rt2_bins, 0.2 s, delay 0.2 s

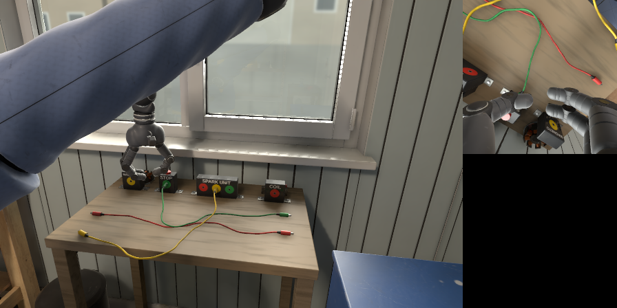R 681 -432 94, 4 1 -100, -28 96 0, 22, tips 0 -23 159, 15 21 160, -15 22 160. Base. Camera -171 -557 467, 93 -15 -34, -15 -99 2

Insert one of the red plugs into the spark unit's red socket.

0 120 143 128 127 129 158 219 128 128 128 128 128 128 128 128 128 128 128 128
